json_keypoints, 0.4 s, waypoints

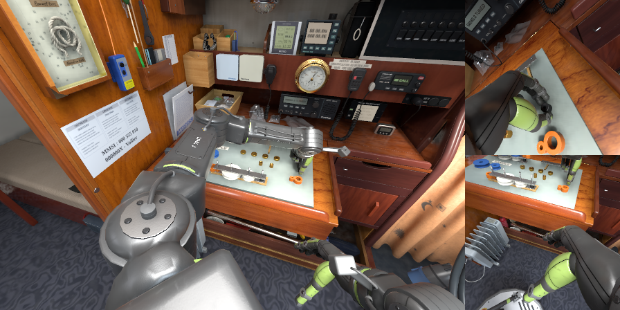R 282 141 63, -42 30 -86, 73 67 -12, 96, tips 15 -12 123, 21 106 124, 4 106 125, -13 107 122, -28 104 102. L 577 405 27, 0 0 -100, -75 -67 0, 19, tips 15 -30 124, 24 -65 125, 6 -63 125, -10 -40 66, -22 -39 60. Base. Head 59 38. Camera 66 77 530, 40 67 -62, 86 -51 0
{"right": {"points": [332.4, 104.9, 166.1, 239.7, 102.1, 70.4, 324.6, 179.9, 56.2], "thumb": [15.0, -12.0, 123.1], "index": [21.1, 105.7, 124.2], "middle": [4.0, 106.3, 125.3], "ring": [-12.5, 106.7, 121.6], "little": [-28.1, 104.4, 102.2]}, "left": {"points": [577.4, 404.9, 146.6, 562.4, 392.0, 26.6, 591.6, 418.1, 26.6], "thumb": [15.2, -29.7, 124.3], "index": [23.6, -64.8, 125.2], "middle": [6.5, -63.0, 125.0], "ring": [-9.8, -40.3, 66.3], "little": [-21.5, -38.8, 60.0]}, "base": [0.0, 0.0, 0.000], "head": [1.037, 0.672]}

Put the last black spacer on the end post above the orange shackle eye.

{"right": {"points": [332.4, 104.4, 166.0, 239.7, 102.4, 70.3, 325.2, 179.5, 56.1]}, "left": {"points": [577.7, 403.8, 147.3, 566.5, 395.4, 27.3, 587.6, 414.3, 27.3], "thumb": [15.2, -34.9, 124.3], "index": [23.6, -58.9, 125.2], "middle": [6.5, -57.8, 124.7], "ring": [-9.9, -40.5, 65.7], "little": [-20.7, -38.8, 59.3]}, "base": [0.1, -0.1, 0.000]}
